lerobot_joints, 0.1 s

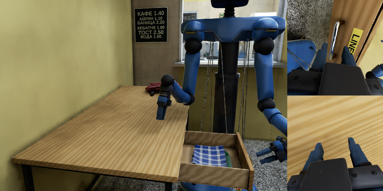R joints 13 5 124 0 -109 -105, 481 -307 894, 33 -8 -94, 94 6 32, 60. L joints 34 7 71 55 -103 -23, 434 240 722, 16 -85 -50, 9 -49 86, 36. Torso joints 627. Base. Camera 1701 140 1359, -88 -40 -25, -41 91 -2
{"right_j1.pos": 12.7, "right_j2.pos": 4.7, "right_j3.pos": 124.4, "right_j4.pos": -0.3, "right_j5.pos": -109.4, "right_j6.pos": -105.5, "right_grip.pos": 64, "left_j1.pos": 33.9, "left_j2.pos": 7.0, "left_j3.pos": 71.3, "left_j4.pos": 54.7, "left_j5.pos": -103.4, "left_j6.pos": -22.6, "left_grip.pos": 38, "t1.pos": 626.8, "forward.pos": 0.0, "left.pos": 0.0, "turn_left.pos": 0.0}

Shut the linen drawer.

{"right_j1.pos": 12.5, "right_j2.pos": 4.7, "right_j3.pos": 124.4, "right_j4.pos": -0.3, "right_j5.pos": -109.4, "right_j6.pos": -105.4, "right_grip.pos": 64, "left_j1.pos": 33.9, "left_j2.pos": 7.1, "left_j3.pos": 71.0, "left_j4.pos": 54.8, "left_j5.pos": -103.4, "left_j6.pos": -22.6, "left_grip.pos": 38, "t1.pos": 626.8, "forward.pos": 0.0, "left.pos": 0.1, "turn_left.pos": 0.0}
